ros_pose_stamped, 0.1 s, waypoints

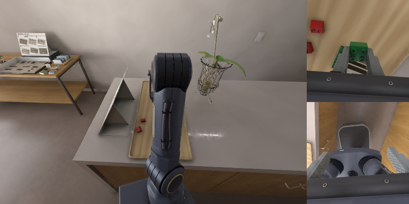R 369 -78 444, 0 0 -100, 0 -100 0, 110. L 158 582 126, 1 0 -100, 100 7 1, 30. Base. Head 76 44. Camera -8 81 680, 17 70 -70, 97 -24 0
right_pose: {position: {x: 0.3687, y: -0.0779, z: 0.4440}, orientation: {x: 1.000, y: 0.000, z: -0.001, w: 0.001}}
right_gripper: {position: 0.1100}
left_pose: {position: {x: 0.1581, y: 0.5822, z: 0.1265}, orientation: {x: 0.682, y: 0.732, z: 0.001, w: 0.003}}
left_gripper: {position: 0.0304}
base: {forward: 0.0000, left: 0.0000, turn_left: 0.000}
head: {pan: 1.326, tilt: 0.769}

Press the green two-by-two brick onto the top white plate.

right_pose: {position: {x: 0.3687, y: -0.0782, z: 0.4440}, orientation: {x: 1.000, y: 0.000, z: 0.000, w: 0.000}}
left_pose: {position: {x: 0.1309, y: 0.4982, z: 0.1385}, orientation: {x: 0.807, y: 0.591, z: -0.001, w: -0.001}}
left_gripper: {position: 0.0014}
base: {forward: -0.0001, left: 0.0000, turn_left: 0.000}
head: {pan: 1.317, tilt: 0.767}
